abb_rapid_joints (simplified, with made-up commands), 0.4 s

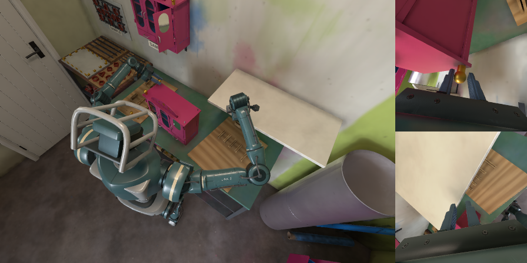R joints 118 66 -86 103 93 -96 -79, 473 -339 466, 42 1 -91, -82 -44 -38, 22. L joints 79 35 -60 49 112 -78 -65, 649 207 326, 21 -74 -64, 96 27 0, 32. Torso joints 496. Base. Camera -138 -344 1234, 48 16 -86, 36 -93 3
T_ROB_R: MoveAbsJ [118.3,66.3,-86.4,103.5,93.3,-96.4,-78.7], v10, fine, tool0;
T_ROB_R: g_MoveTo 22.3;
T_ROB_L: MoveAbsJ [78.7,35.0,-60.1,49.3,112.3,-78.5,-64.6], v10, fine, tool0;
T_ROB_L: g_MoveTo 31.6;
Set_torso [495.6];
Set_base [0.0,0.0,0.0];

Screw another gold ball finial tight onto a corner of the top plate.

T_ROB_R: MoveAbsJ [118.2,66.4,-86.4,103.5,93.3,-96.3,-78.8], v10, fine, tool0;
T_ROB_L: MoveAbsJ [78.2,36.7,-61.1,53.7,112.8,-76.5,-62.3], v50, fine, tool0;
T_ROB_L: g_MoveTo 30.4;
